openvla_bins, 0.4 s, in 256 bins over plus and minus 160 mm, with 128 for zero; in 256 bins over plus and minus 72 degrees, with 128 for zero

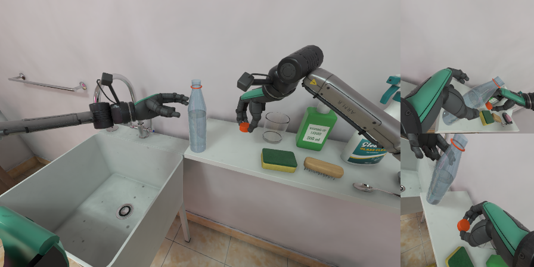R 141 -25 505, 2 81 58, -32 -55 77, 23, tips 16 30 124, 24 70 125, 6 66 125, -10 42 56, -22 42 51. L -61 -82 523, 97 21 -10, -20 58 -79, 78, tips 15 0 125, 24 -93 125, 6 -94 125, -10 -40 66, -21 -39 60. Camera 1404, -2 -81 -58

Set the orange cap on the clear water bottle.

128 127 127 128 128 128 22 128 127 128 128 128 128 128 128 128 128 128 128 128 128 128 128 128 129 128 128 128 207 128 128 128 128 128 128 128 128 128 128 128 128 128 128 128
